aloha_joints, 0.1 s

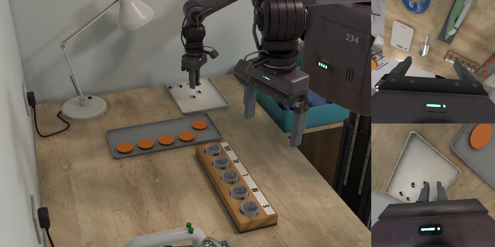R joints 79 126 -105 100 -65 3 -48, 135 -619 886, 0 1 -100, 93 38 0, 19. L joints 144 6 -146 63 -85 67 122, 557 179 1269, 0 0 -100, 0 -100 0, 110. Torso joints 765. Base. Camera 1148 722 1774, -49 -68 -53, -81 59 -1
[2.517, 0.102, -2.549, 1.107, -1.477, 1.162, 2.125, 1.00, 1.374, 2.193, -1.837, 1.745, -1.133, 0.049, -0.842, 0.17, 0.765, 0.000, 0.000, 0.000]

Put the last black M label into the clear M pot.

[2.517, 0.103, -2.550, 1.107, -1.477, 1.162, 2.124, 1.00, 1.379, 2.161, -1.898, 1.606, -1.075, 0.086, -0.928, 0.17, 0.765, 0.000, 0.000, 0.000]
